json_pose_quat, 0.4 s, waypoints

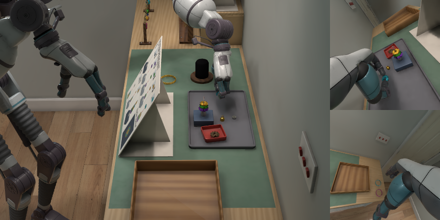R 729 -329 421, 0 0 -100, 100 0 0, 119, tips 21 -14 152, 30 130 154, 6 130 155. L 801 367 72, 1 0 -100, -66 75 0, 8, tips 24 -36 134, 27 -75 136, 9 -54 82. Base. Camera 1518 -1173 1150, -44 70 -56, 85 52 -2
{"right": {"position": [0.729, -0.329, 0.421], "rotation": [0.000, 0.707, 0.707, -0.001], "gripper": 0.119, "thumb": [0.021, -0.014, 0.152], "index": [0.030, 0.130, 0.154], "middle": [0.006, 0.130, 0.155]}, "left": {"position": [0.801, 0.367, 0.072], "rotation": [0.004, -0.352, 0.936, 0.001], "gripper": 0.008, "thumb": [0.024, -0.036, 0.134], "index": [0.027, -0.075, 0.136], "middle": [0.009, -0.054, 0.082]}, "base": [0.000, 0.000, 0.000]}

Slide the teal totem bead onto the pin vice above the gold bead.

{"right": {"position": [0.729, -0.329, 0.420]}, "left": {"position": [0.795, 0.300, 0.135], "rotation": [0.002, -0.352, 0.936, 0.001], "gripper": 0.000, "thumb": [0.025, -0.044, 0.131], "index": [0.028, -0.068, 0.132], "middle": [0.009, -0.055, 0.080]}}
